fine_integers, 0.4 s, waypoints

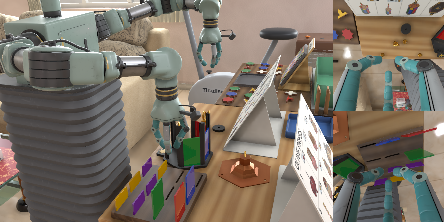R 516 -185 938, -1 2 -100, -70 -72 -1, 24, tips 0 -20 147, 17 10 147, -17 10 146. L 477 386 1018, 0 0 -100, 52 -86 0, 33, tips 0 25 146, 21 -12 147, -21 -12 147. Base. Camera 852 -962 1412, -37 84 -40, 92 38 -6
51570,-18537,93845,-28971,11808,188,2356,0,-2031,14702,1710,997,14677,-1653,984,14630,47710,38576,101840,30260,8392,-14,3320,0,2450,14641,2137,-1196,14688,-2146,-1245,14651,0,0,0

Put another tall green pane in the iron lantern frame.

51184,-27747,91106,-22990,21500,87,2365,0,-2028,14706,1642,1066,14601,-1680,1007,14643,47726,38531,101850,30302,8333,-91,3375,0,2499,14527,2217,-1260,14596,-2120,-1235,14568,12,-21,-3
